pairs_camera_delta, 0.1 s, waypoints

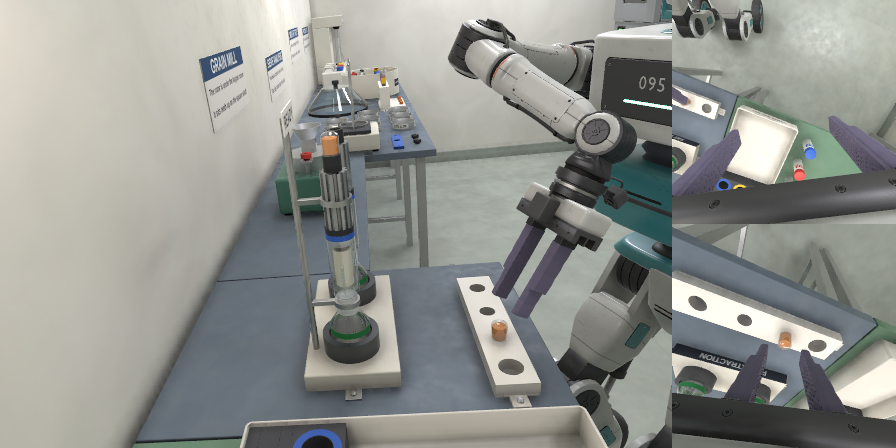R 262 111 739, -39 88 26, 22 37 -90, 46. L 339 6 353, 10 91 39, 47 30 -83, 128. Base. Camera 1289, -10 -91 -39

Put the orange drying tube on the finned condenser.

R: position x=+1 y=+0 z=+0 rotation rx=-0.3 ry=-0.3 rz=-0.3 | L: position x=-1 y=+0 z=+0 rotation rx=+0.2 ry=+0.4 rz=+0.3 | base forward=+0 left=+0 turn_left=+0.0
